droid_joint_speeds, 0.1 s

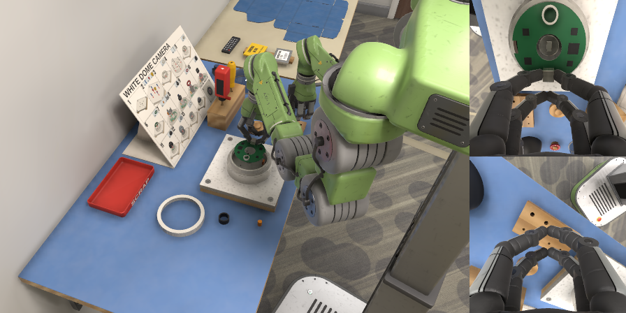R joints 20 -32 64 71 132 131 -28, 397 -314 90, 0 1 -100, -77 64 1, 0, tips 18 -7 146, 18 6 146, -18 6 146, -18 -7 146. L joints -40 3 56 45 46 -129 -78, 444 -111 125, 0 0 -100, 96 26 0, 9, tips 19 13 145, 18 -12 145, -18 -5 145, -18 4 146. Torso joints 833. Base. Camera -39 723 1042, 38 -57 -72, -82 -57 2

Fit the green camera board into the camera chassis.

[0.00, 0.00, 0.00, 0.00, 0.00, 0.00, 0.00, 1.00, 0.000, 0.000, 0.000, 0.000, 0.000, 0.000, 0.000, 0.000, 0.000, 0.000, 0.000, 0.000, 0.01, 0.02, -0.10, 0.02, -0.07, 0.11, -0.07, 1.00, 0.000, 0.000, 0.000, 0.000, 0.000, 0.000, 0.000, 0.000, 0.000, 0.000, 0.000, 0.000, 0.000, 0.000, 0.000, 0.00]
